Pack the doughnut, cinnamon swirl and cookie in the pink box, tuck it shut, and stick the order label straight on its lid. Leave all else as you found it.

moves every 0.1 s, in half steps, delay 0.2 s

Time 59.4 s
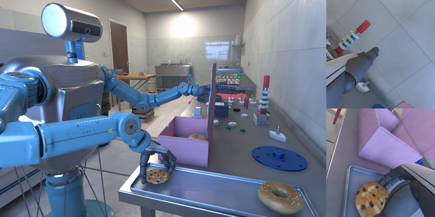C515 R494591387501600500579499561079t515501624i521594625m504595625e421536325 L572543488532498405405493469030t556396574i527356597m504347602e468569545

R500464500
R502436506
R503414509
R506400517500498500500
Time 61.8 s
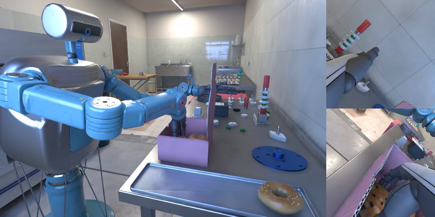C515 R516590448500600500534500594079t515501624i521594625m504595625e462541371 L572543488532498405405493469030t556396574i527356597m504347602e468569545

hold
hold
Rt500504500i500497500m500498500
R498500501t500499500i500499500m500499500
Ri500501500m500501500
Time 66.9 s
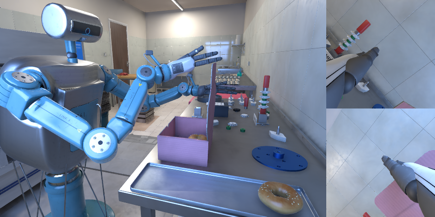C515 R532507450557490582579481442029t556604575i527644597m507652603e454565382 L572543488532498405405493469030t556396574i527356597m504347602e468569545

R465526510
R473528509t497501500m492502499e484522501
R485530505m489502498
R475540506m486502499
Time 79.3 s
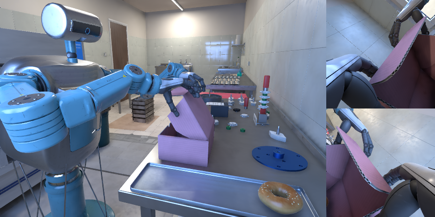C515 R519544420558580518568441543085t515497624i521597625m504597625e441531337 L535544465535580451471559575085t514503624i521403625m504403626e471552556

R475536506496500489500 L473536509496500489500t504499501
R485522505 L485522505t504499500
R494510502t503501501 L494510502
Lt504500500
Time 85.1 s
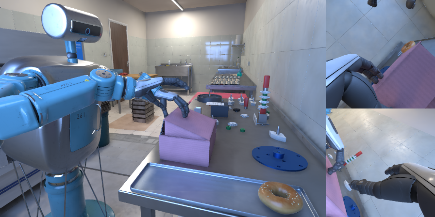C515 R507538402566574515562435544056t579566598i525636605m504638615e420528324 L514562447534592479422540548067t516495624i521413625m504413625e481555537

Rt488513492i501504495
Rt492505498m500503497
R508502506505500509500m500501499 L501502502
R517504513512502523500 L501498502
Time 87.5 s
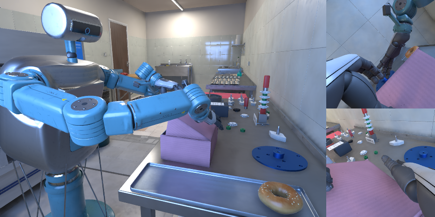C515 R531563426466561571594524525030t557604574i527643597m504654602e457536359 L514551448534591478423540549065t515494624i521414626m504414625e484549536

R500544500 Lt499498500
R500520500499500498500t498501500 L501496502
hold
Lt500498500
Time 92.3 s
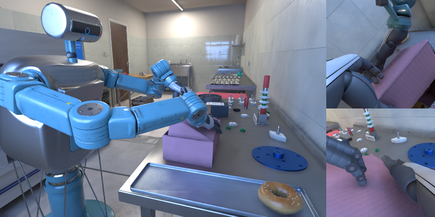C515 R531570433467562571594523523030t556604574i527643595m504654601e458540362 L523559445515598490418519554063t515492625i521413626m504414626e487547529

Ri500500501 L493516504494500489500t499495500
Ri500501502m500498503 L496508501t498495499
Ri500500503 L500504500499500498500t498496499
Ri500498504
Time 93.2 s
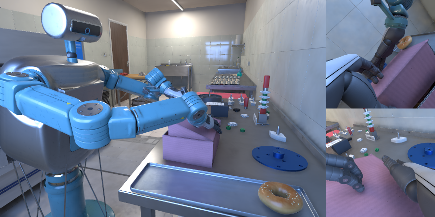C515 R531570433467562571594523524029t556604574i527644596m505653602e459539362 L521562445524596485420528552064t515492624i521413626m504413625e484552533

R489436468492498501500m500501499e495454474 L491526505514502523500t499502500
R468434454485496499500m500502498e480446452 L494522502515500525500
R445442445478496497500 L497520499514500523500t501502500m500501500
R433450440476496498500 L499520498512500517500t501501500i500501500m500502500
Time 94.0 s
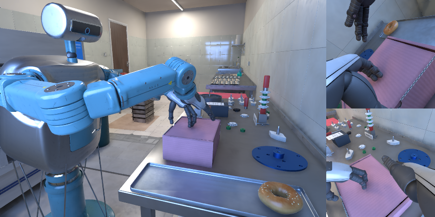C515 R516549415466577554594526522029t556604574i527643597m504653602e449522344 L519569447503600498416503555075t515497624i521409625m504406625e486549528

R449464454480494498500 Lm500505501
R467476471487496500500
Lm500506501
hold
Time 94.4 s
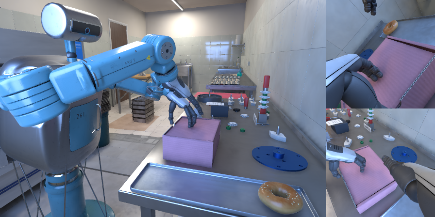C515 R504541404466585541594527521029t556604574i527643597m504653602e441516337 L519569447503600498416504555074t515497624i521409625m504407625e486549528

L498508501501500504500m500507500
hold
R500500500 Lm500507500
L499506503t500498500i500502500m500505500
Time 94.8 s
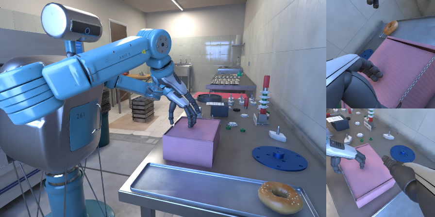C515 R503540404466585539594528521029t556604574i527643597m504653602e441516338 L519569447503600498417504555074t515497624i521409625m504408625e486549528

L499496503t500493500i500507500m500508500
L499480503t500487500i500513500m500512500
L509460503495498491500t500488500i500513500m500512500
L525450506489496479500t500489500i500512500m500512500
L541460509480494465500t500490500i500512500m500512500
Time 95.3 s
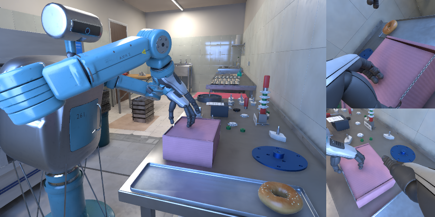C515 R503540404465585539594528521029t556604574i527643597m504653602e441516337 L519567447502600498416503555056t515489624i521419625m504417625e487547528

L552478510475494456500t500491500i500505500m500510500
L556490511471494451500t500493500i500505500m500504500
L557492512471494451500t500497500m500503500
L557494512471494451500t500501500i500501500m500501500
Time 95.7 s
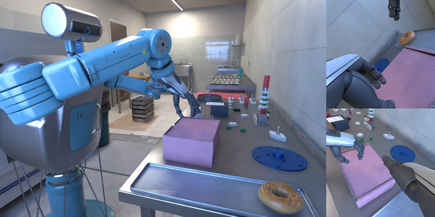C515 R503540404466585540594528521029t556604574i527643597m504653602e441516337 L529560448529594484419533549031t515477624i521430625m504431625e483552536

L556498511471492451500t501490497i500507498m500505499
L547514509475494456500t500499500i500501500m500499500
L536530507482496466500t501491498i500506499m500502499e463552504
L520530504489498480500t499504501i500497501m500498501
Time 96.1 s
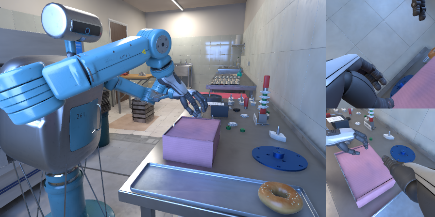C515 R503540404466585540594528521029t556604574i527643597m504653602e441516337 L541558450560574469435567534022t516471623i521435624m504434625e475563541

hold
L502502499t499504501m500499501
Lt500502501
hold
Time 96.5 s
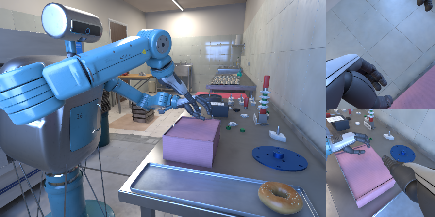C515 R503540404466585540594528521029t556604574i527643597m504653602e441516337 L545562450568564465443577529025t515473624i521433625m504433625e472567541

B500501500
B501507503
B503517507
B505528511
B506538514
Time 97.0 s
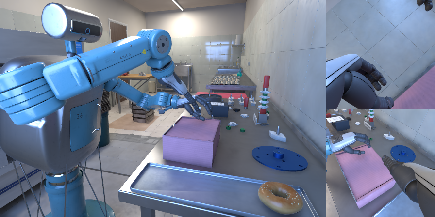C515 R504540406465585540594528522029t556604574i527643597m504653602e444516341 L546562453569564465443577529026t515474625i521433625m504432625e472567545

B508547517
B509554520
B509560522
B509564524
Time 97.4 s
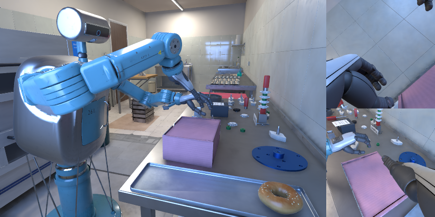C515 R513540428464585538592528526029t556604574i527643597m504653602e457516363 L553562477570564469442577526026t515474625i521433625m504432625e475567568

B510566525
B510566525
B510564524
B510561523
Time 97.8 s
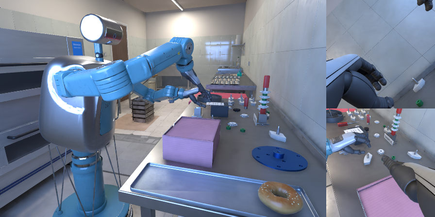C515 R524540466461585535590528533029t556604574i527643597m504653602e473516397 L561562518572564474440577522026t515474625i521433625m504432625e476567602

B509556521
B508549519
B506541516
B505533512
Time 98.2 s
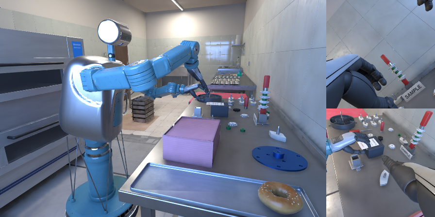C515 R533540501458585532588528539029t556604574i527643597m504653602e486516427 L565562555574564478438577517026t515474625i521433625m504432625e475567632

B504523508
B502512505
hold
hold
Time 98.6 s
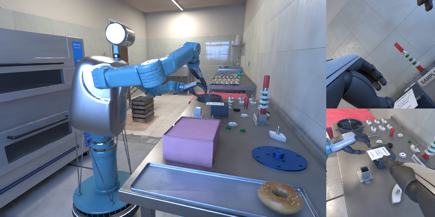C515 R536540518457585530586528542029t556604574i527643597m504653602e491516440 L567562574574564481438577515026t515474625i521433625m504433625e474567645

hold
hold
hold
hold
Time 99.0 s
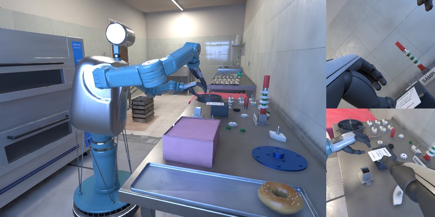C515 R536540518457585531586528542029t556604574i527643597m504653602e490516440 L566562573574564481438577515026t515474625i521433625m504433625e474567645

L504516498
L508532497
L514546497
L518548496
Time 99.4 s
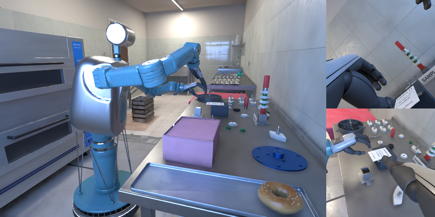C515 R536540518457585531586528542029t556604574i527643597m504653602e490516440 L567565573574564481438577515026t515474625i521433625m504433625e473569644

L522544494502502500500
L523536494
L522528494
L518520494
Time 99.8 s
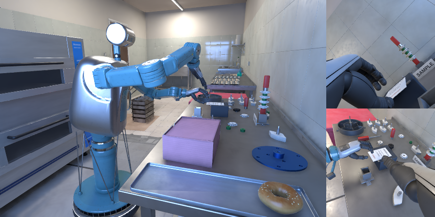C515 R536540518457585531586528542029t556604574i527643597m504653602e491516440 L572574572574564481438577516026t515474625i521433625m504433625e473573640

L510510497
hold
hold
L500500500
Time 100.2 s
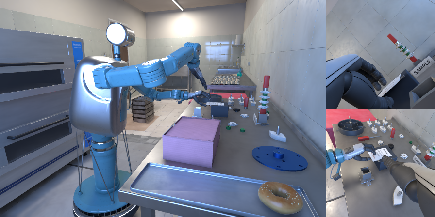C515 R536540518457585531586528542029t556604574i527643597m504653602e491516440 L574577571574564481438577516026t515474625i521433625m504433625e473574638

hold
Lt500494500i500505500m500505500
hold
Lt500494500i500505500m500506500
Lt500495500i500505500m500506500
Lt500495500i500505500m500506500
Lt500495500i500505500m500506500
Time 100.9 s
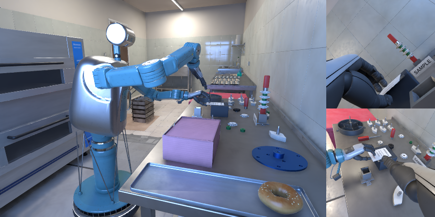C515 R536540518457585531586528542029t556604574i527643597m504653602e491516440 L574577571574564481438577516015t515468625i521438625m504438626e473574637

Lt500495500i500505500m500506500
Lt500495500i500505500m500506500
Lt500493499i500506500m500501499
Lt500496499i500502500m500503499
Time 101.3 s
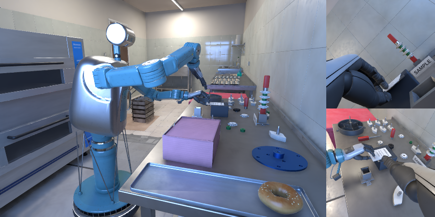C515 R536540518457585531586528542029t556604574i527643597m504653602e490516440 L574576571574564481438577516005t515464625i521444626m504444626e473574638

Lt500492497i500503498m500504497
Lt500491497i500504497m500505498
hold
Li499505498
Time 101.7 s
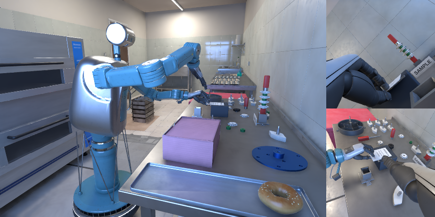C515 R535540518457585531586528542029t556604574i527643597m504653602e490516440 L574576571575564481438577516003t515462625i521445626m504444626e473574638

Lm501506498
Lt501492498
hold
R502500498 L502502500
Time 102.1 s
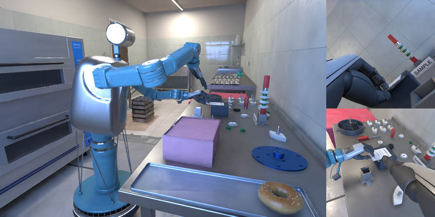C515 R535540518457585531586528542029t556604574i527643597m504653602e491516440 L574576571575564481439577516001t515461625i521446625m504445626e473574638

R503500488 L504490500
R506500475500498500500 L504474500500500500500e515480509
R508500463500496500500 L506460499
R510500457500494500500 L508448497
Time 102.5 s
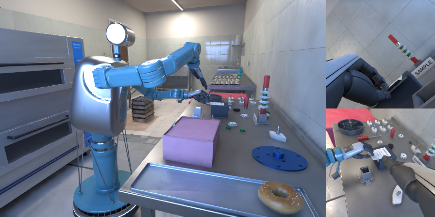C515 R536540516457585531586528542029t556604574i527643597m504653602e490516439 L574574571575564481438577516000t515459624i521447625m504447626e475572638

R509500453 L508438497
R509500453500496500500 L510430497
R509500453500494500500 L510420497
R511502453 L510414495e534448503
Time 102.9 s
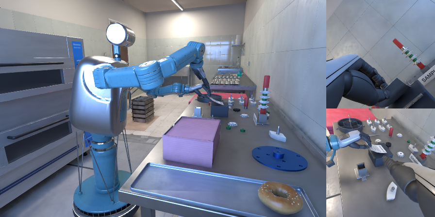C515 R538540506456585529585528545029t556604574i527643597m504653602e487517436 L576561571575564481438577516000t515459624i521447625m504447625e480566639

R511502453500496500500 L507410487500498500500
R509500453500496500500 L499416472500496498500
R509500453500494500500 L482448441500492498500
R509500453 L465480413500488496500e529512425
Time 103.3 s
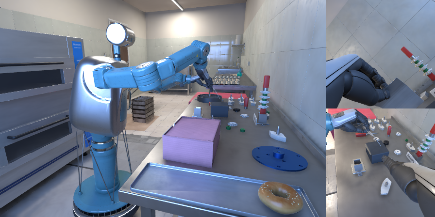C515 R540540496456585528583528548029t556604574i527643597m504653602e485518433 L577543568575563482439577516000t515459624i521447625m504447625e487556638

R511500453498496498500 L456500398499486494500e525522409
R511500453498496498500 L454504396499484494500e518522400
R510500455500494500500 L454508396500484496500e512520392
R510500455500494500500 L454508396500484496500e507514389
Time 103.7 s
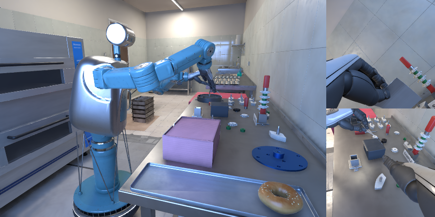C515 R542540486455586526582527550029t556604574i527643597m504653602e484518432 L569541549579561489440579509000t515459624i521447625m504447625e492560620

R509502453500496500500 L454508396500486496500e501508389
R511500453500496500500 L456508400500486496500e502490395
R508500459500496500500 L461506411500488496500e506470413
R507500469 L469504431498490496500e510460435
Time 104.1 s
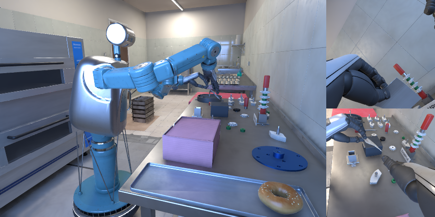C515 R544540476454585525580527554029t556604574i527643597m504653602e484518432 L560543528581559498441581503000t515459624i521447625m504447625e493561597

R504500483498498500500 L482502462498494498500e506472463
L495502486500498500500t500495498m500501499
hold
hold
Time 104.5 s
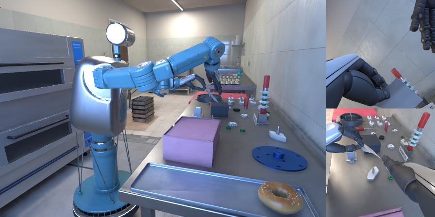C515 R545540472454585524579528555029t556604574i527643597m504653602e484518432 L555543518582557501443582499000t515459624i521447625m504447625e494555588

hold
L500500500 B500498496
B500495484
B499490468
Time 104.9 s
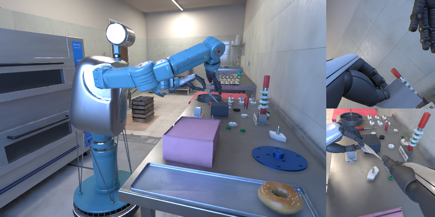C515 R545540472454586524579528554029t556604574i527643597m504653602e484518432 L555543518582557501443582499000t515459624i521447625m504447625e494555588

B499486453
B499482442
B499480435
B498480432
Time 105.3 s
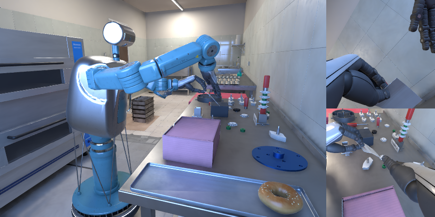C515 R534540447457586529586528544029t556604574i527643597m504653602e468518416 L550543492581557490443582507000t515459624i521447625m504447625e499555569

B498481434
B499482442
B499486453
B499490468
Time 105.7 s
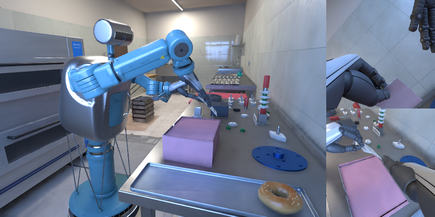C515 R512540414464586537593527526029t556604574i527643597m504653602e441518396 L536543454578557475446582518000t515459624i521447625m504447625e501555541

B500495484
hold
hold
hold
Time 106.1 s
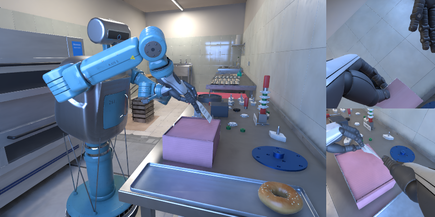C515 R503540404467585540594527520029t556604574i527643597m504653602e431518391 L530543443576557470447582521000t515459624i521447625m504447625e500555531

hold
hold
hold
R511514512 L495532496e503498501
R523528526 L491562491e503496501
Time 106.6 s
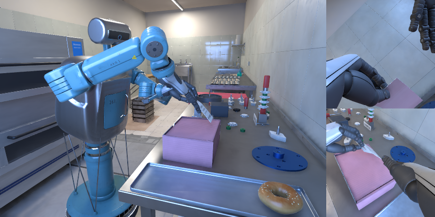C515 R504540405466585539594528520029t556604574i527643597m504653602e432518391 L531543444576557470447582521000t515459624i521447625m504447625e501555532

R535544540 L487562498e505492502
R540548545 L484544504e505490502
R536544542499498498500 L481530508e504490500
R529536534 L483524507e502498499
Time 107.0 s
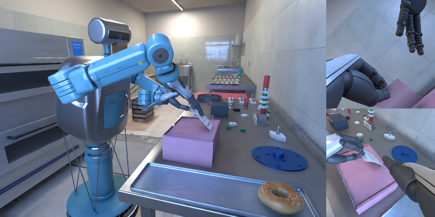C515 R509547411466585539594528521029t556604574i527643597m504653602e436521393 L529554443576557470447582521000t515459624i521447625m504447625e502554532

R517520518 L488516504e499502498
R506508508
R500500500
hold
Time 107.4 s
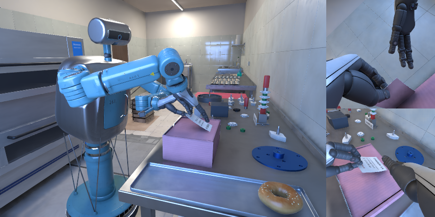C515 R514553417466586539594527521029t556604574i527643597m504653602e439523394 L526558444576557470447582521000t515459624i521447625m504447625e502554533

hold
R498508526502500499500 L498504501500498500500
R496518552502502499500 L496508502
R502524567 L493516504
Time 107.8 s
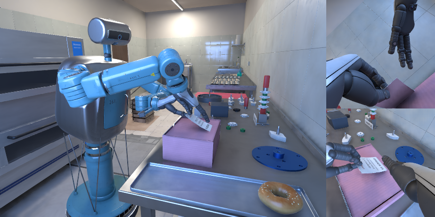C515 R514553417467586539594527521029t556604574i527643597m504653602e438523394 L526558444576557470447582521000t515459624i521447625m504447625e502554532

R509526568 L489522506
R511526562 L489526506
R509526552 L491526505
R503526532 L493524504
